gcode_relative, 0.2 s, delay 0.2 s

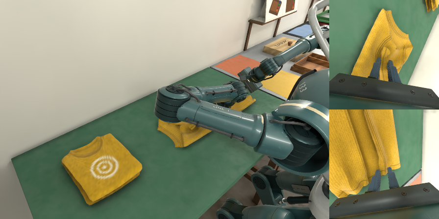R 455 -180 29, 59 1 -81, 81 1 59, 20. L 408 156 39, 51 32 -80, 80 18 57, 20. Base. Camera -35 699 638, 61 -50 -62, -65 -76 -1

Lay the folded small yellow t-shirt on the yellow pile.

T1 G91 G1 X-8.9 Y1.0 Z4.9 A-0.2 B1.5 C0.0 S19.9
T2 G91 G1 X-8.2 Y0.2 Z4.9 A-1.0 B1.8 C-0.6 S19.9
